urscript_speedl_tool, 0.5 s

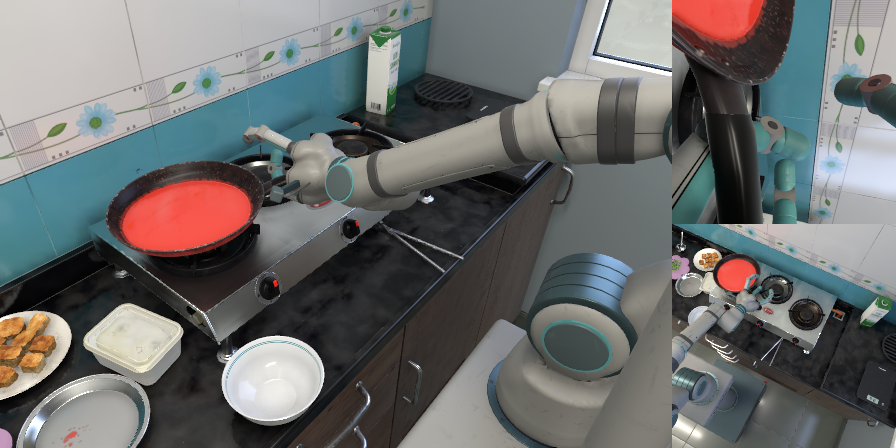R -120 479 843, -71 23 66, 20 -84 51, 65, tips 0 12 152, 50 29 179, -50 30 179. Camera 696, 1 60 80, 100 -1 0

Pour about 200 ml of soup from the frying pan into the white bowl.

speedl(in_tool([0.012, 0.020, -0.005, 0.01, 0.00, 0.02]), a=5)
rq_move(154)
set_thumb([0.000, 0.012, -0.017])
set_index([0.000, 0.000, 0.000])
set_middle([0.000, 0.000, 0.000])
